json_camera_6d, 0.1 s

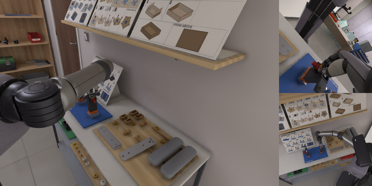R -280 21 967, -6 87 49, -76 28 -59, 1, tips 13 29 105, 14 50 106, 6 37 56, -9 35 49. Base. Camera 655, 5 -88 -47
{"arm": {"position": [-0.280, 0.021, 0.967], "rotation": [0.648, 0.405, -0.645, -0.760, 0.277, -0.588], "gripper": 0.001, "thumb": [0.013, 0.029, 0.105], "index": [0.014, 0.050, 0.106], "middle": [0.006, 0.037, 0.056], "ring": [-0.009, 0.035, 0.049]}, "base": [0.000, 0.000, 0.000]}

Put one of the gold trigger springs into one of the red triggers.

{"arm": {"position": [-0.280, 0.018, 0.966], "rotation": [0.648, 0.405, -0.645, -0.760, 0.277, -0.588], "gripper": 0.004, "thumb": [0.014, 0.027, 0.105], "index": [0.014, 0.052, 0.106], "middle": [0.006, 0.037, 0.056], "ring": [-0.009, 0.036, 0.049]}, "base": [0.000, 0.000, 0.000]}
